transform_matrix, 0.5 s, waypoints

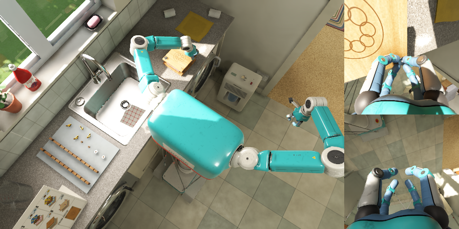R 419 -380 230, 0 0 -100, 50 -86 0, 26, tips 0 -20 123, 20 0 123, 0 20 123, -20 0 123. L 527 360 85, 38 -5 -92, 72 65 26, 12, tips 0 12 122, 14 0 123, 0 -13 122, -13 0 122. Base. Camera -300 -131 1438, 27 23 -93, 60 -80 -3
right matrix: 0.864 0.504 0.005 0.419 0.504 -0.864 0.003 -0.380 0.005 0.000 -1.000 0.230; gripper: 0.026; thumb: 0.000 -0.020 0.123; index: 0.020 0.000 0.123; middle: 0.000 0.020 0.123; ring: -0.020 0.000 0.123
left matrix: -0.584 0.716 0.382 0.527 0.761 0.647 -0.050 0.360 -0.283 0.262 -0.923 0.085; gripper: 0.012; thumb: 0.000 0.012 0.122; index: 0.014 0.000 0.123; middle: 0.000 -0.013 0.122; ring: -0.013 0.000 0.122
base: 0.000 0.000 0.000

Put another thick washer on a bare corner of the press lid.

right gripper: 0.027
left matrix: -0.861 0.509 0.014 0.511 0.509 0.861 0.001 0.378 -0.011 0.008 -1.000 0.281; gripper: 0.030; thumb: 0.000 0.021 0.123; index: 0.022 0.000 0.123; middle: 0.000 -0.022 0.123; ring: -0.022 0.000 0.123
base: 0.000 0.000 -0.001
